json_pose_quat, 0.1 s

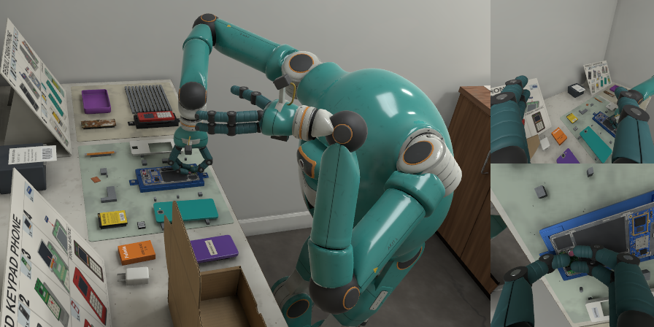R 364 -276 17, 0 0 -100, 90 -43 0, 2, tips 0 -12 129, 12 9 131, -12 5 130. L 460 61 402, 63 -78 -7, -78 -63 1, 126, tips 0 75 145, 12 -74 147, -12 -74 147. Base. Camera 876 842 846, -44 -72 -54, -88 47 10
{"right": {"position": [0.364, -0.276, 0.017], "rotation": [0.001, -0.846, -0.534, 0.002], "gripper": 0.002, "thumb": [0.000, -0.012, 0.129], "index": [0.012, 0.009, 0.131], "middle": [-0.012, 0.005, 0.130]}, "left": {"position": [0.460, 0.061, 0.402], "rotation": [0.296, 0.661, -0.313, 0.614], "gripper": 0.126, "thumb": [0.000, 0.075, 0.145], "index": [0.012, -0.074, 0.147], "middle": [-0.012, -0.074, 0.147]}, "base": [0.000, 0.000, 0.000]}

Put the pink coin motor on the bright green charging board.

{"right": {"gripper": 0.007, "thumb": [0.000, -0.015, 0.129], "index": [0.012, 0.013, 0.131], "middle": [-0.012, 0.008, 0.130]}}
